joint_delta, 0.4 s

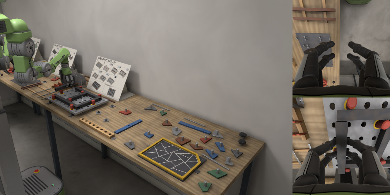R joints -29 -4 75 30 135 127 -105, 488 32 106, -1 0 -100, -2 -100 0, 18, tips 19 -16 146, 18 18 146, -18 18 146, -18 -17 146. L joints 61 -21 85 50 61 -149 -2, 276 551 154, 0 0 -100, -100 3 0, 34, tips 19 25 146, 18 -25 147, -18 -25 147, -18 25 147. Torso joints 793. Base. Camera -581 -1716 873, 69 59 -41, 65 -76 0

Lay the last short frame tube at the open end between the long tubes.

R501499487506510486508485t500526487i500462478m500464479r500534480 L500500500500500500500501t500501500i500499500m500500500r500500500 B500500500
